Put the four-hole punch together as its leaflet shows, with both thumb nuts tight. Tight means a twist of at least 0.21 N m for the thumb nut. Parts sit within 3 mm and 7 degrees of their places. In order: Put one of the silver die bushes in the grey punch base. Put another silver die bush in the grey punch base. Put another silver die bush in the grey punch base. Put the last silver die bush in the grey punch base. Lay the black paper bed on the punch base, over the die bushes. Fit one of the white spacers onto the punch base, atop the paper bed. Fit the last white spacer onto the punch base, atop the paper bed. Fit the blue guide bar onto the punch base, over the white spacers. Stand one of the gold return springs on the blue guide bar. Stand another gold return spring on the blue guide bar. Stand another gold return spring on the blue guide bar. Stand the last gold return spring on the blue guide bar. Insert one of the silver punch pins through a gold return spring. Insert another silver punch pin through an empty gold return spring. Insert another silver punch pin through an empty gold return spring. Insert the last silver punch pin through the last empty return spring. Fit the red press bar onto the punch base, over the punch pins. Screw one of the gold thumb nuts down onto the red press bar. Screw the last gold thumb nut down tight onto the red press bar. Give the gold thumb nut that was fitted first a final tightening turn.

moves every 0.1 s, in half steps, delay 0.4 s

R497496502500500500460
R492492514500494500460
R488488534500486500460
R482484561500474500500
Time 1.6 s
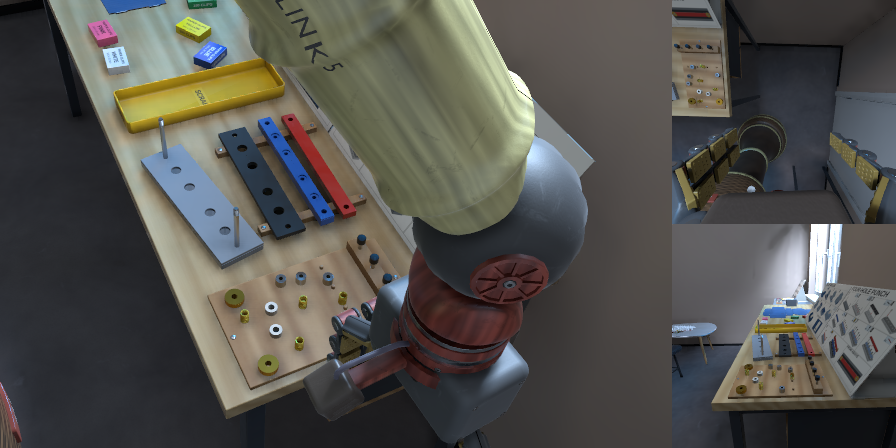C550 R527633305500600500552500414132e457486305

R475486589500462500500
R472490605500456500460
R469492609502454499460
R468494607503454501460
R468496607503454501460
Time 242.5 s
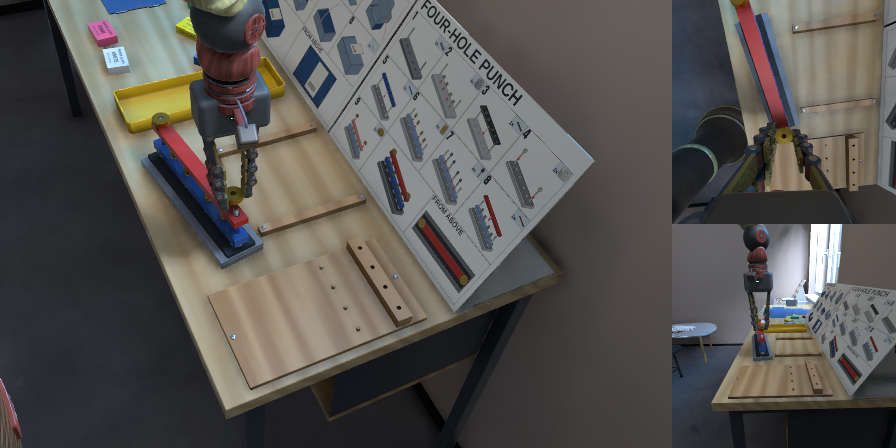C550 R482686420500600500593500538025e451526376

R501502494
R501502497
R499500498
R498500497
R498496497
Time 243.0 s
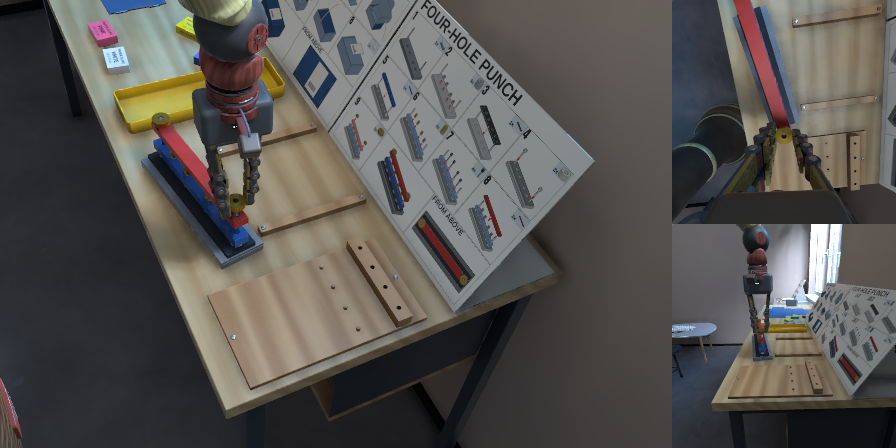C550 R483688418500600500593500538025e452527376

hold
hold
hold
R501496497
hold
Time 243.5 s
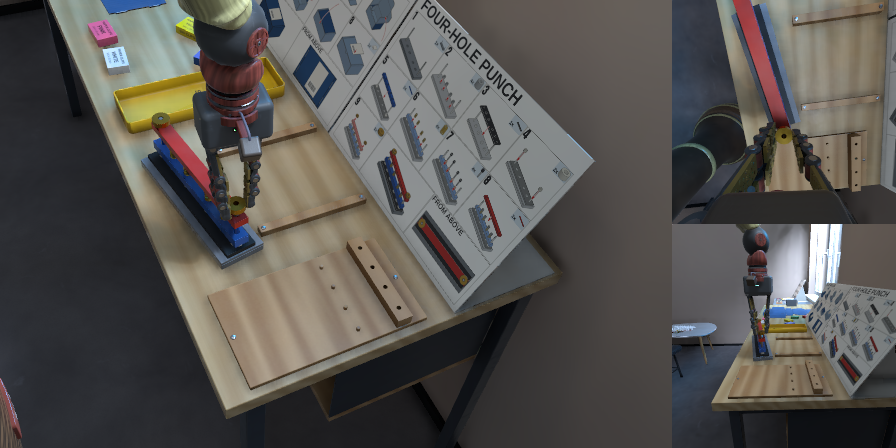C550 R483688418500600500593500538025e452527376

hold
R499494498
hold
R499498498
hold
R499500498
hold
R500500496
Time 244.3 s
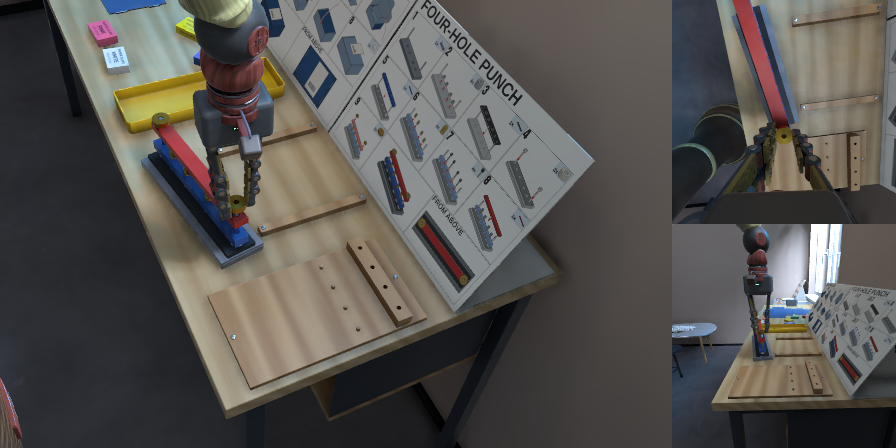C550 R483688418500600500593500538025e452527376

R500500496
R499504498
R499504498
R498506497
R501502497
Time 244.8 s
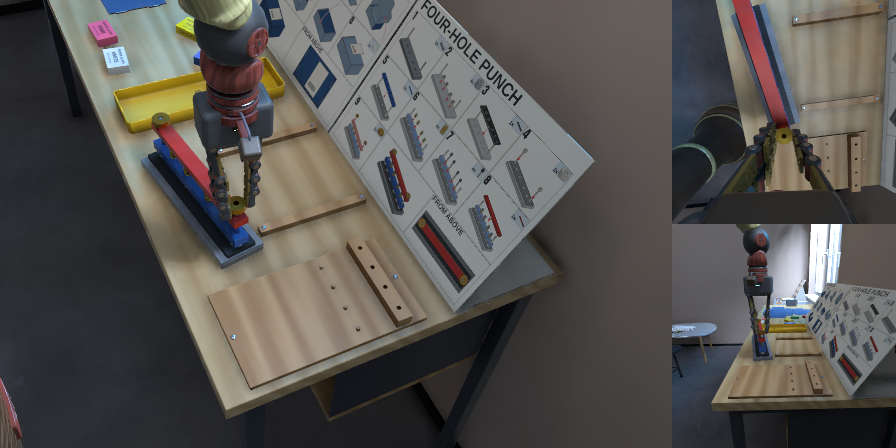C550 R483689418500600500593500538025e452528376

R499496498
hold
hold
hold
hold
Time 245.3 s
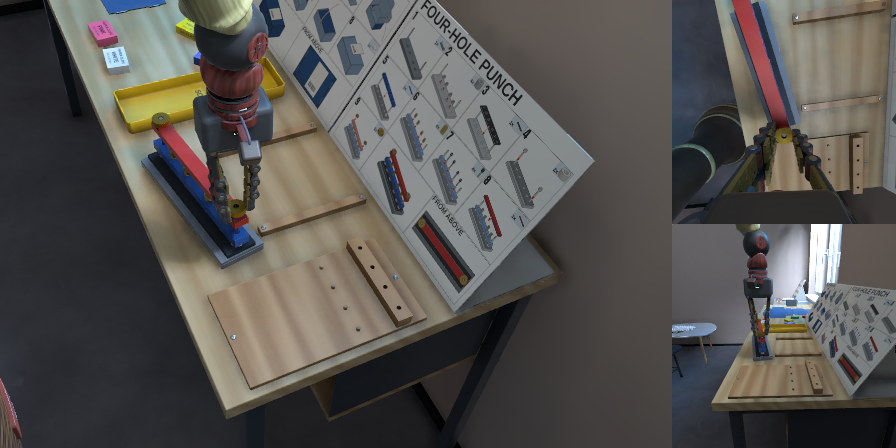C550 R483690418500600500593500538025e453529377

hold
R501496497500522500500
R501496497500546500500
R501496497502572499500
R501496497502592499500
R501496497501602502500
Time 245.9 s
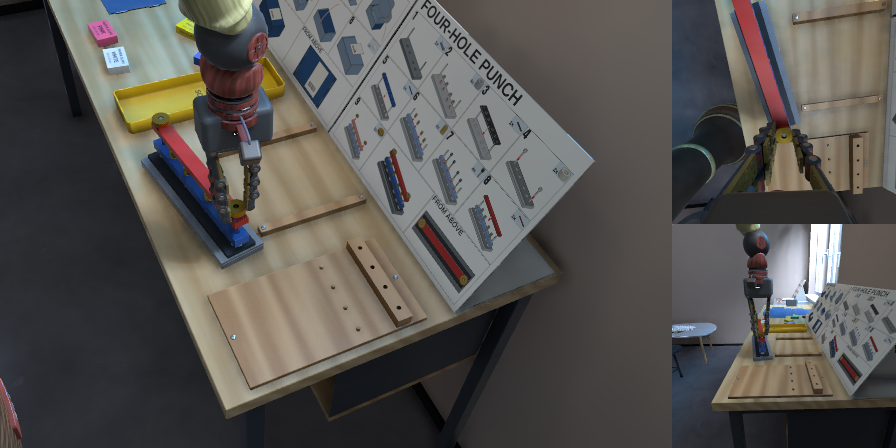C550 R483690418500600500593500536025e453529377

R501496497500602500500
R501496497500602500500
R501496497502604499500
R501496497502604499500
R501496497500602500500
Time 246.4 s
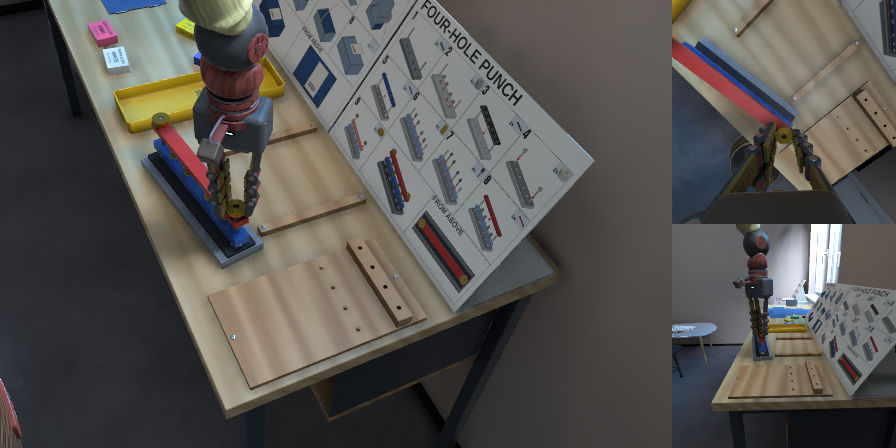C550 R483690418500600500592500461025e453529377

R501496497500602500500
R501496497502604499500
R501496497502604499500
R501496497500604500500
R501496497500604500500
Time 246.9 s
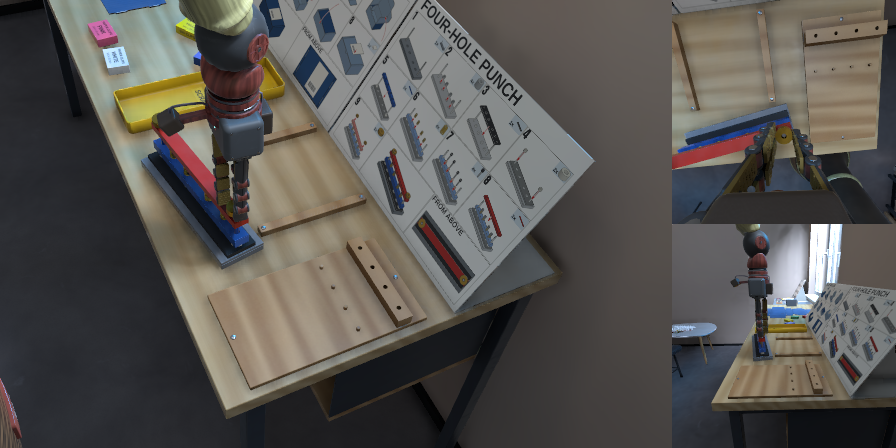C550 R483690418500600500521500402025e453529377

R501496497502602499500
R501496497502602499500
R501496497500604500500
R501496497500604500500
R501496497500600500515
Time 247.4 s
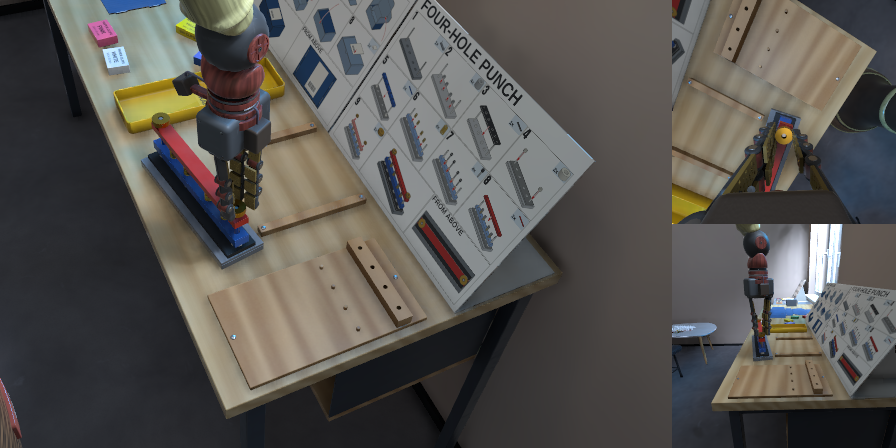C550 R483690418500600500432500427025e453529377

R501496497500582500512
R501496497500558500500
R501496497500530500500
R498498497500510500500
hold
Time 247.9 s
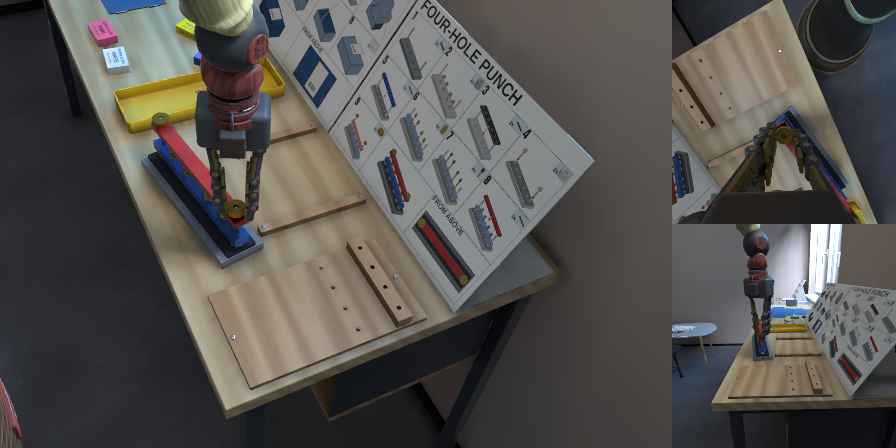C550 R483691418500600500401500512025e453529377

hold
hold
hold
R498496497500478500500
R498496497500452500500
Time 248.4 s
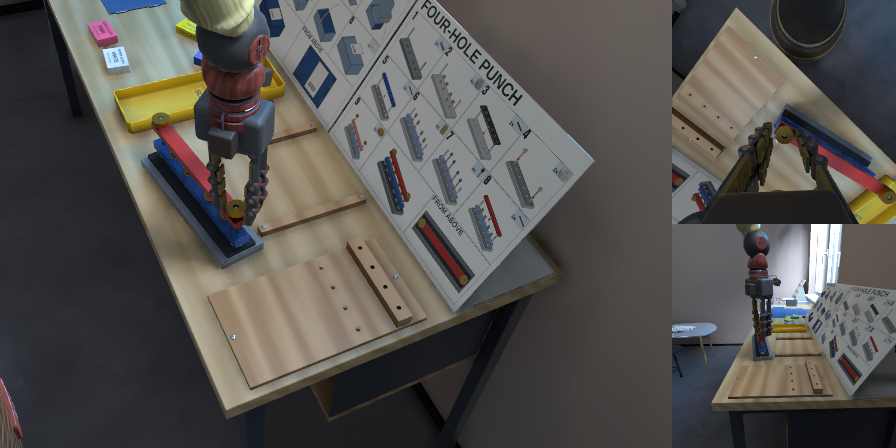C550 R483691418500600500405500531037e453529377

R498496497500424500500
R498496497500404500500
R498496497502394499500
R501496497502392499500
R501498497500392500500
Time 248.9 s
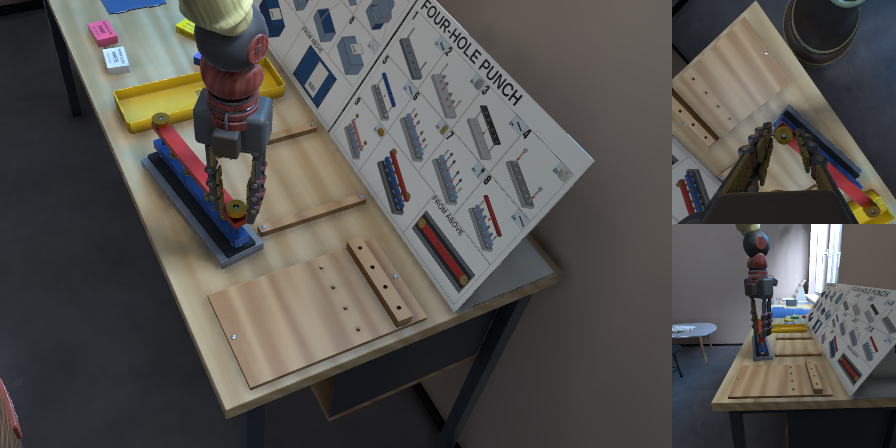C550 R483691418500600500400500498037e453529377

R501498497500392500500
R498498497500392500500
R500496496500392500500
R501496497500392500500
R501496497500392500500
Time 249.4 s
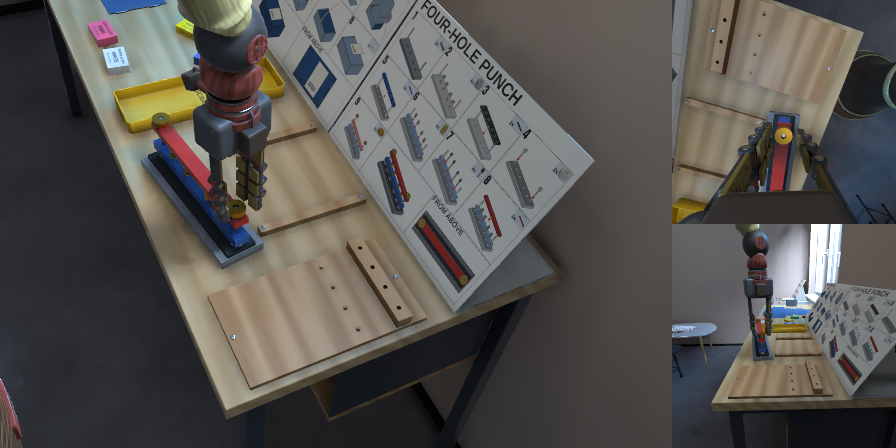C550 R483691418500600500447500415037e453529377

R499496498500392500500
R499496498500390500500
R499496498502390499500
R501498497502392499500
R500498496500392500500
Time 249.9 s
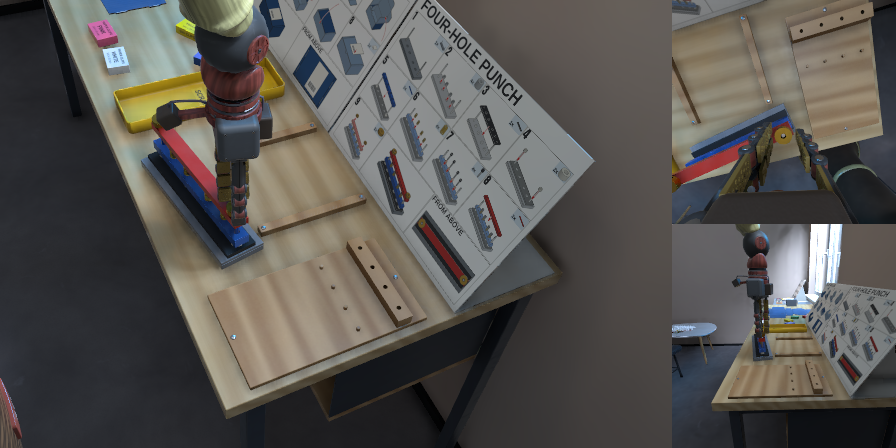C550 R483691418500600500543500410037e453529377

R501496497500392500500
R499496498500392500500
R499496498499392498500
R498498497500392500500
R499496498502392499500
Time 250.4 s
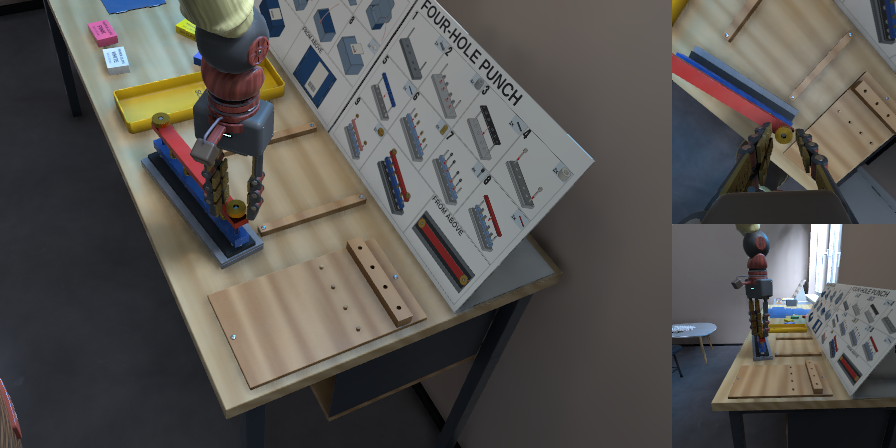C550 R483691418499600500599501489037e453529377

R499496498502392499500
R499496498500392500500
R498498497500392500500
R499496498500392500500
R499496498500392500500
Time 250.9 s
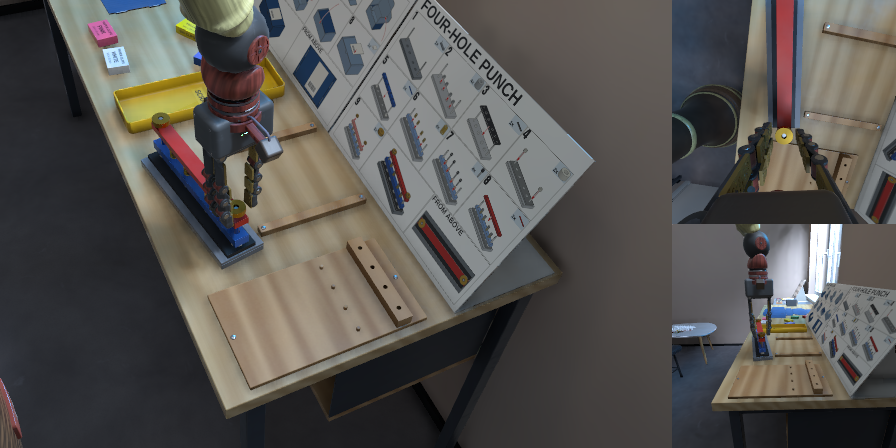C550 R483691418500600500562500578037e453529377

R499496498500396500481
R498498497500414500500
R498496497502442499500
R500496496502490499500
R501496497500534500500
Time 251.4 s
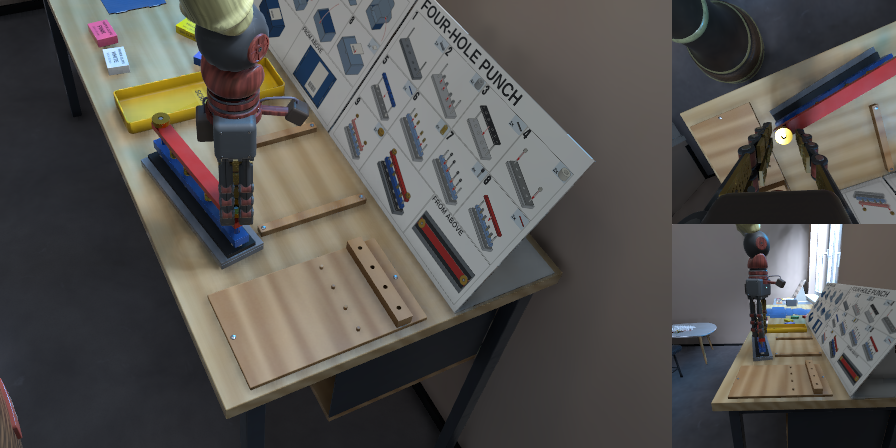C550 R483691418500600499468501595037e453529377

R501496497500574500500
R501496497500598500500
R501496497500608500500
R501496497500610500490
R501496497500608500500
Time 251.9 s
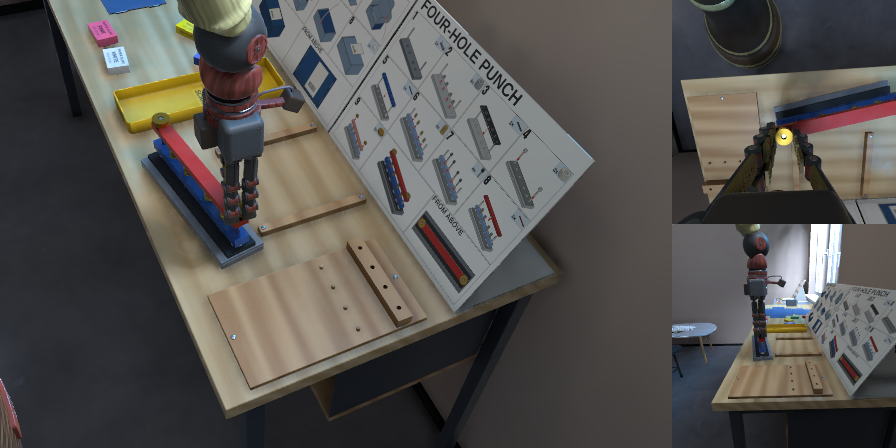C550 R483691418500600500471500596025e453529377

R501496497500608500500
R500496496500610500500
R501496494500610500500
R501496494500608500500
R501496494500608500500
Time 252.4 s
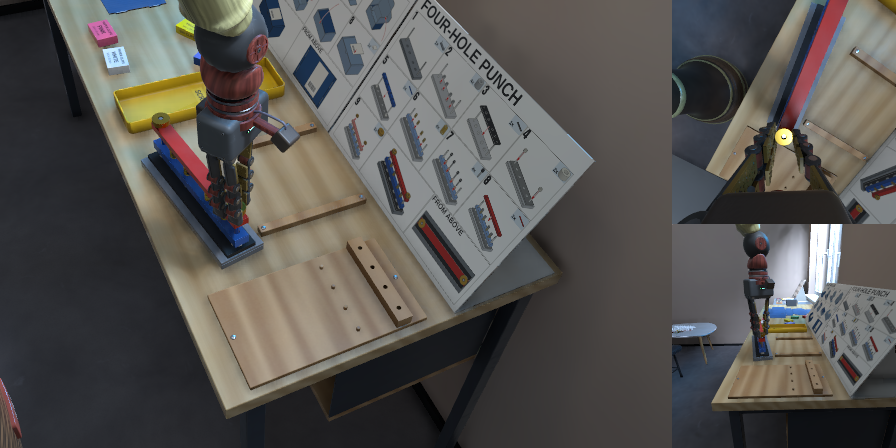C550 R483691419500600500565500576025e453529377

R500496496500610500500
R499496494500610500500
R499496494500608500500
R499496494500608500500
R499496494500608500500
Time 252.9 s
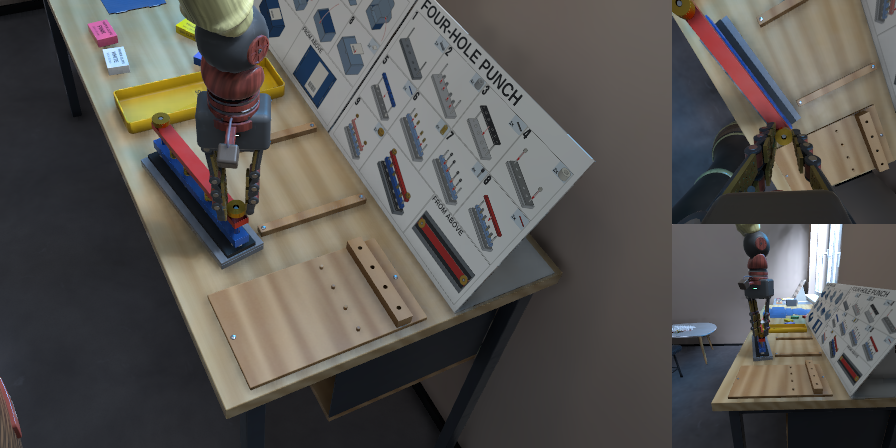C550 R483691419500600500599500485025e453529377

R499496494500608500500
R497496495500610500500
R497496495500610500500
R497496495500608500500
R497496495500608500500
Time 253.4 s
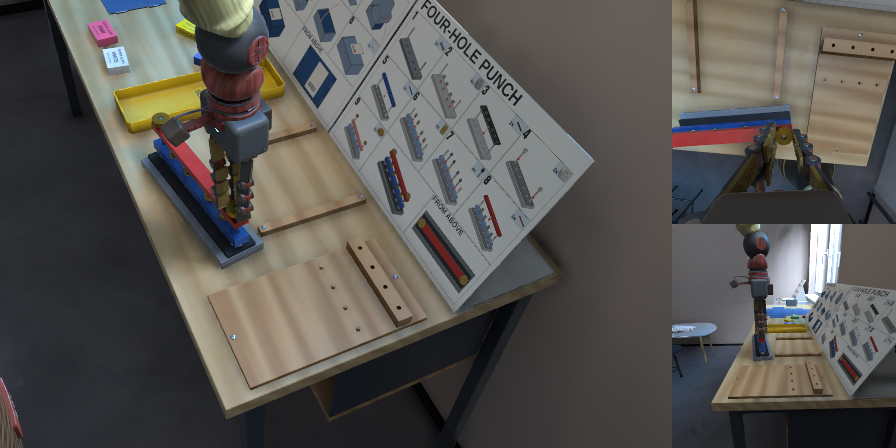C550 R483691418500600500540500408025e453529377

R497496495500608500500
R498496497500608500500
R496496498500610500500
R496496498500610500500
R496496498500608500500
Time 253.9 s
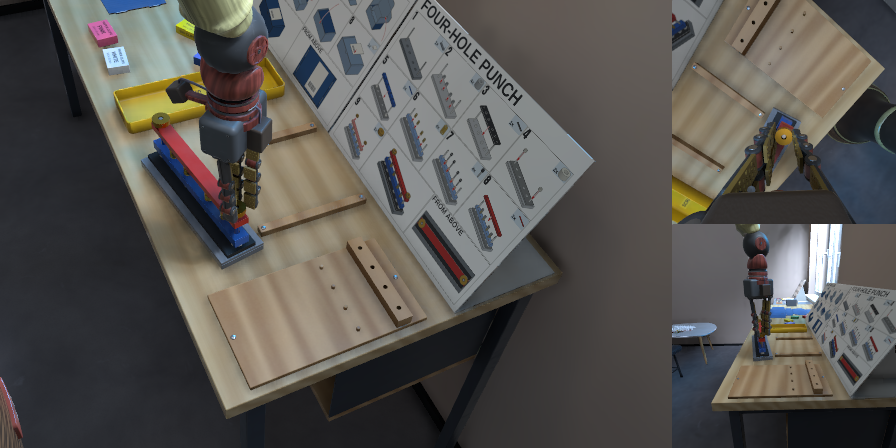C550 R483691418500600500444500417025e453529377

R496496498502604499515
R499496498502586499512
R499496498500562500500
R499496498500534500500
hold
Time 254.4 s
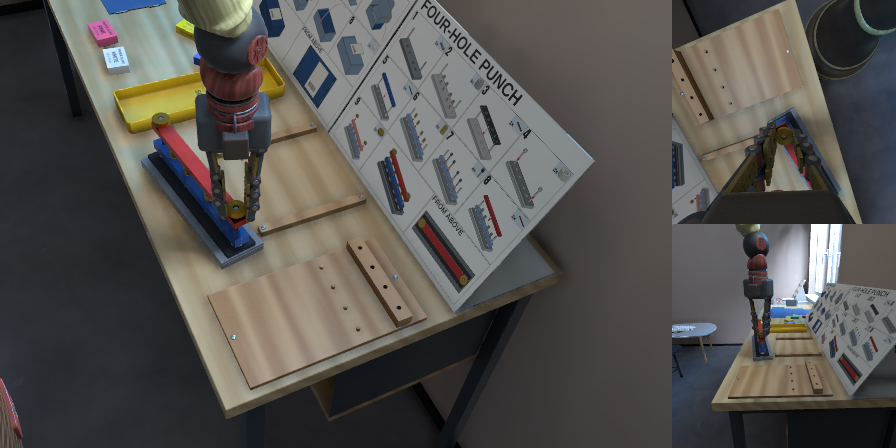C550 R483691418500600500400500503025e452529377

hold
hold
hold
hold
R499498498500478500500
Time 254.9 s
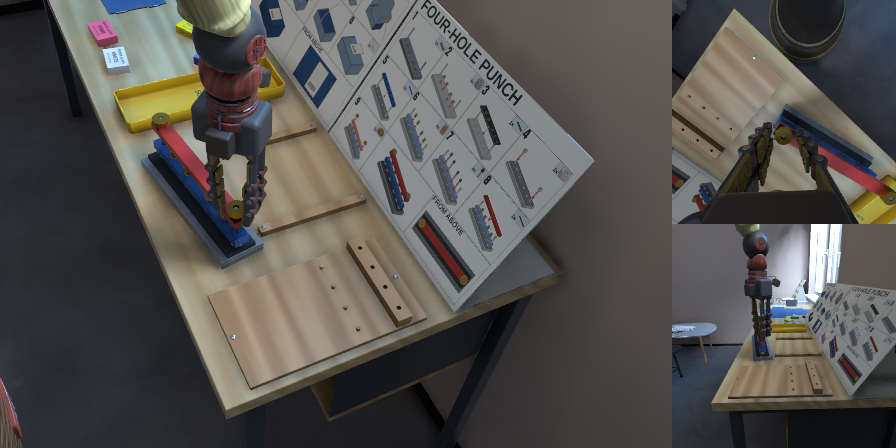C550 R483691418500600500405500532037e452529377

R501498497500452500500
R500496496500424500500
R500494496500402500500
R500496496500392500500
R499496498500392500500
R499498498500392500500
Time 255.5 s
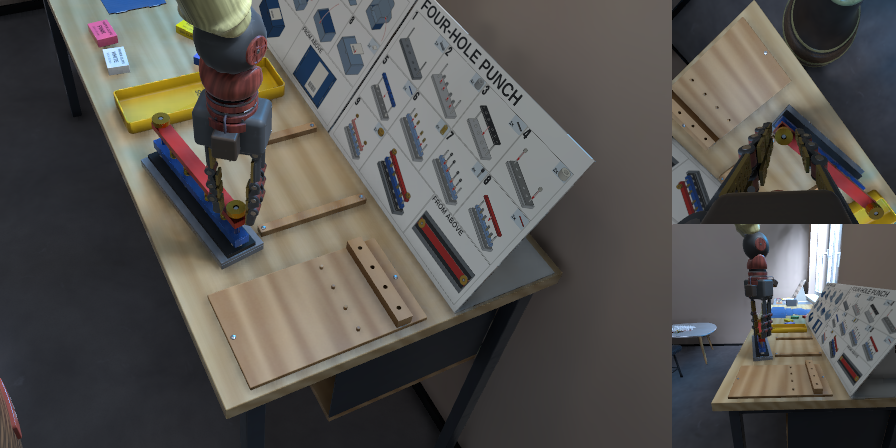C550 R483691418500600500400500490037e453530377

R501496497500390500500
R500496496500390500500
R501496497500392500500
R500496496500392500500
R501496497500392500500
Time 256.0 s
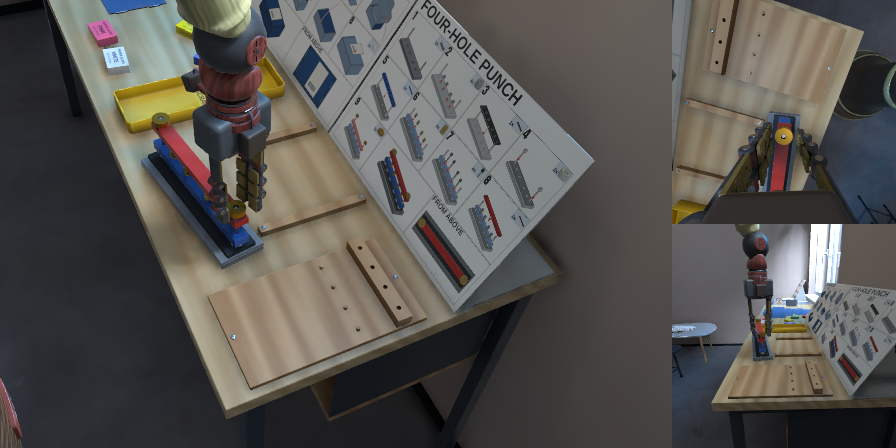C550 R483691418500600500447500415037e453529377

R499496498500392500500
R499498498500390500500
R499498498500390500500
R501496497500392500500
R501496497500392500500
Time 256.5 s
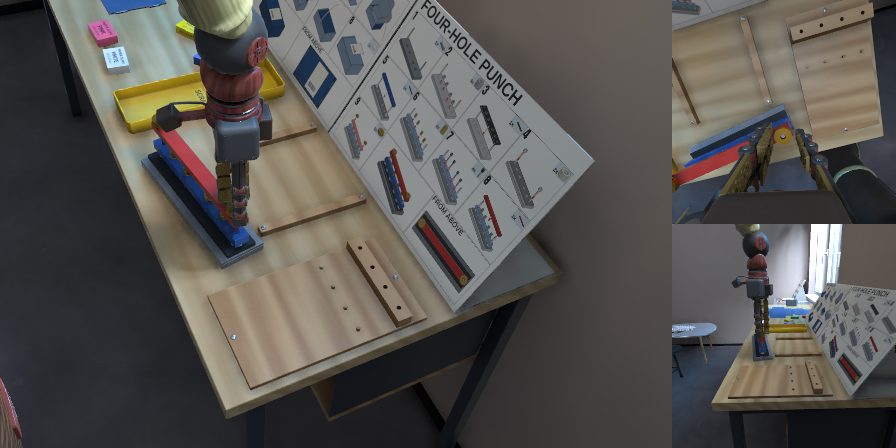C550 R483691418500600500543500410037e453529377

R501496497500390500500
R498496497500390500500
R499496498500392500500
R499496498500392500500
R499496498502392499500
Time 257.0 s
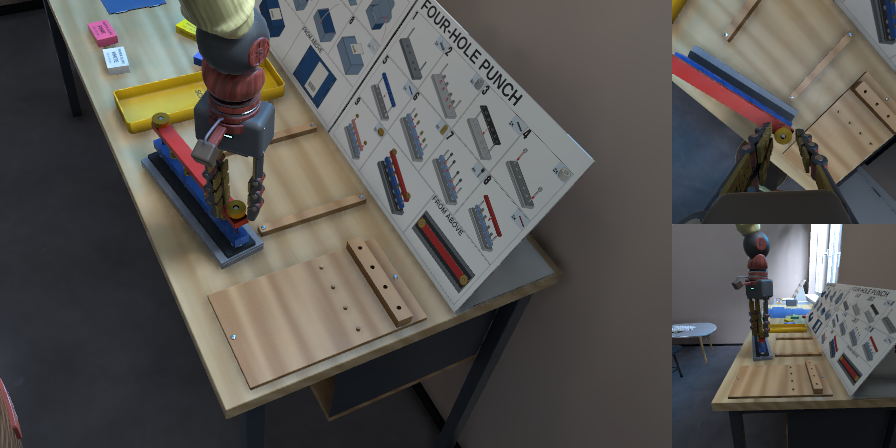C550 R483691418499600500599500490037e453530377

R499496498502390499500
R498496497500390500500
R498496497500392500500
R499496498500392500500
R499496498500392500500
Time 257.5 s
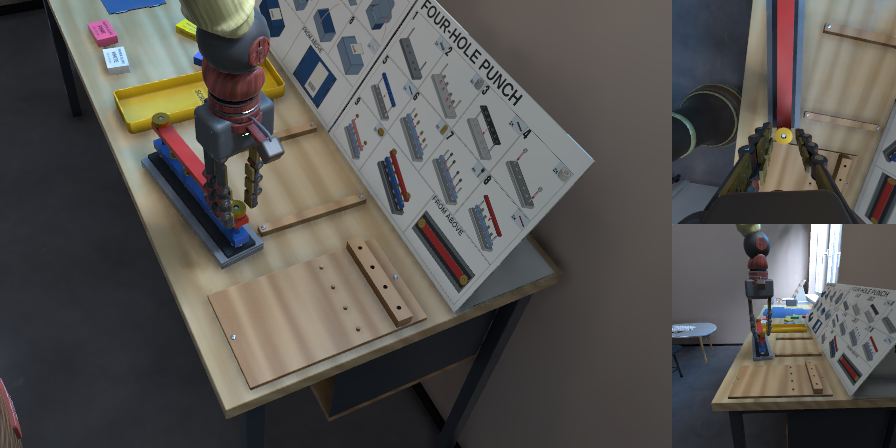C550 R483691418500600500561500579037e453530377

R499496498502394499481
R498498497502414499500
R498496497500442500500
R499496498500488500500
R501496497500534500500
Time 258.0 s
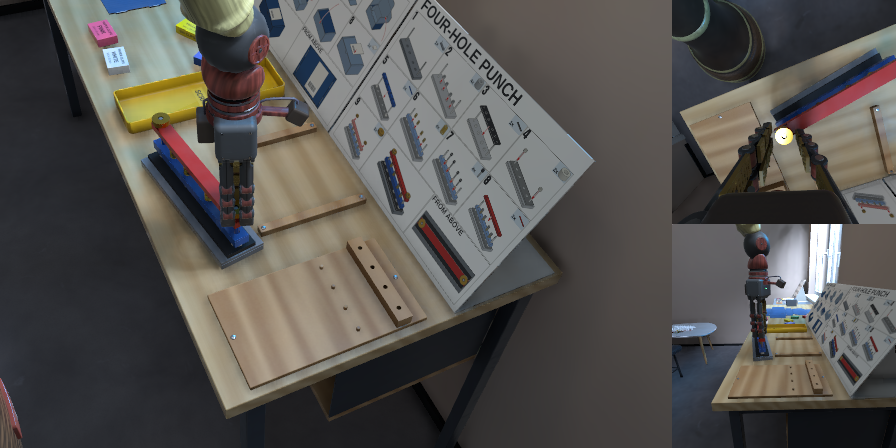C550 R483691418500600500466500594037e453530377

R500498496500574500500
R501498497500598500500
R501498497500608500500
R501498497500608500500
R501498497500608500490
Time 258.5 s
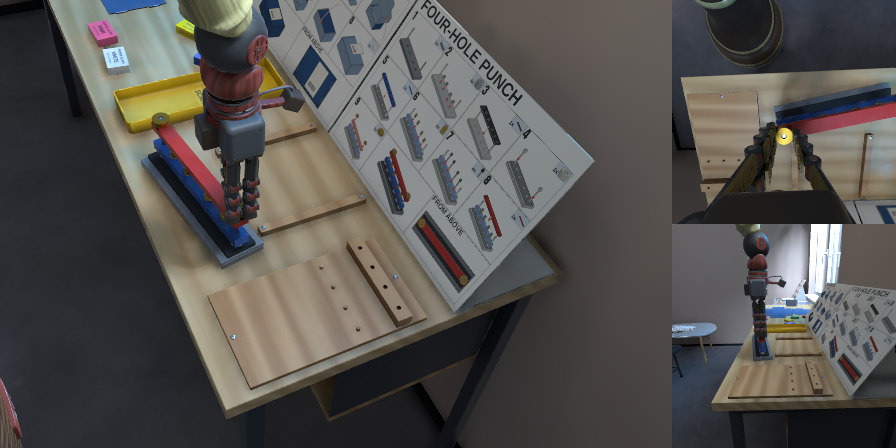C550 R483691418500600500469500595026e453530377

R501498497500610500500
R501498497500610500500
R500498496500608500500
R500498496500608500500
R500498496500608500500
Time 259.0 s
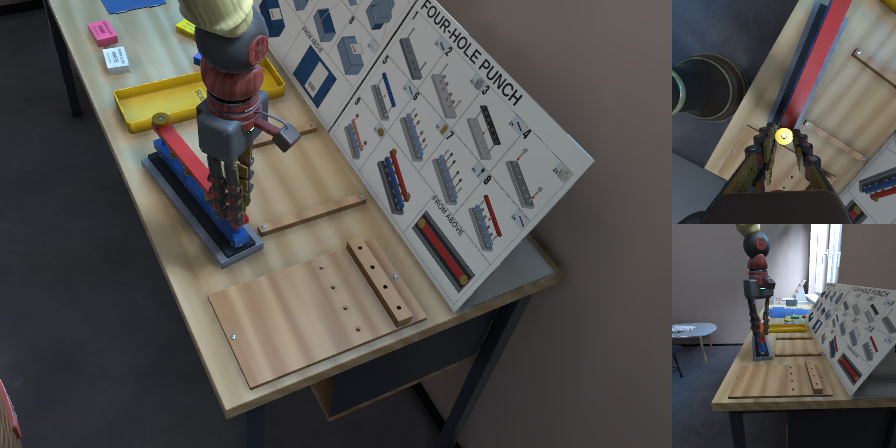C550 R483691418500600500564500577025e453530377

R500498496500608500500
R500498496500610500500
R500498496500610500500
R500498496500608500500
R500498496500608500500
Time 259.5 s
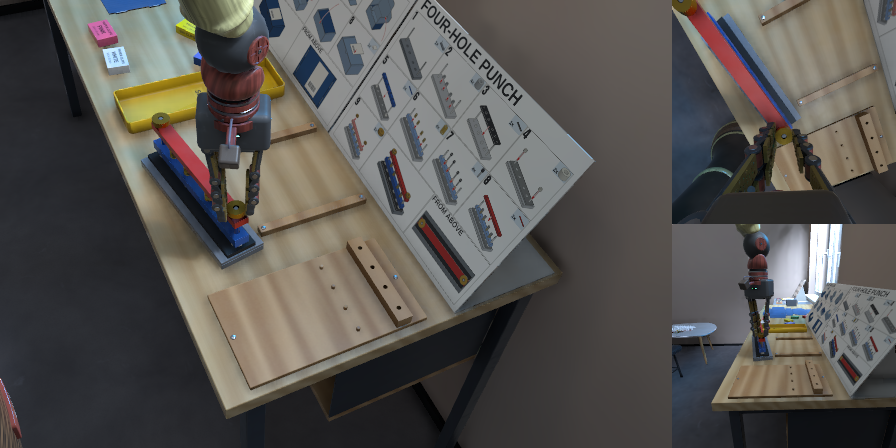C550 R483691418500600500599500487025e453530377

R500498496500608500500
R500498496500608500500
R500498496500608500500
R500498496500610500500
R500498496500610500500
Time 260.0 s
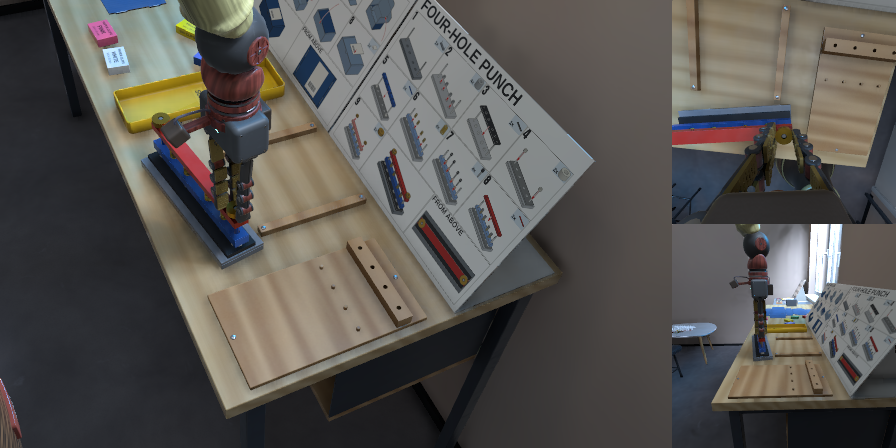C550 R483691418500600500542500409025e453530377

R500498496500608500500
R500498496500608500500
R500498496500608500500
R500498496500608500500
R500498496500608500500
